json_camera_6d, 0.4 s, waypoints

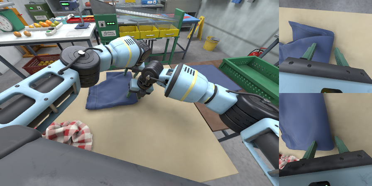R -31 18 525, -39 48 78, 91 12 39, 59. L -67 -125 646, -40 47 79, 91 14 38, 60. Base. Camera 443, 0 -64 -77
{"right": {"position": [-0.031, 0.018, 0.525], "rotation": [-0.093, -0.870, 0.485, 0.914, 0.119, 0.388], "gripper": 0.059}, "left": {"position": [-0.067, -0.125, 0.646], "rotation": [-0.072, -0.874, 0.481, 0.914, 0.135, 0.382], "gripper": 0.060}, "base": [0.000, 0.000, 0.000]}

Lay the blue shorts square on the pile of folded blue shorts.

{"right": {"position": [-0.037, 0.024, 0.531], "rotation": [-0.109, -0.876, 0.469, 0.954, 0.041, 0.298], "gripper": 0.042}, "left": {"position": [-0.073, -0.120, 0.651], "rotation": [-0.093, -0.875, 0.475, 0.955, 0.056, 0.290], "gripper": 0.040}, "base": [0.000, 0.000, 0.000]}
